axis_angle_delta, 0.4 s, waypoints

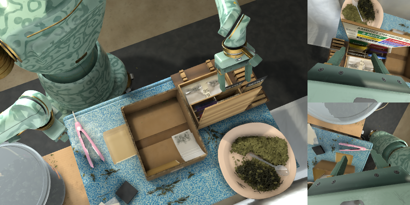R 394 -252 214, -6 0 -100, -100 -8 6, 72. L 683 247 192, 42 -19 -89, -41 -91 0, 79. Base. Camera 795 -219 1147, -25 23 -94, 72 69 -2

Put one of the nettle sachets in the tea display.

right position: 0.0 0.0 0.0; rotation: 0.01 1.00 0.01 0.1
left position: -0.1 0.2 -0.9; rotation: -0.60 -0.32 -0.74 0.7; gripper: 7.7
base: 0.0 0.0 0.0
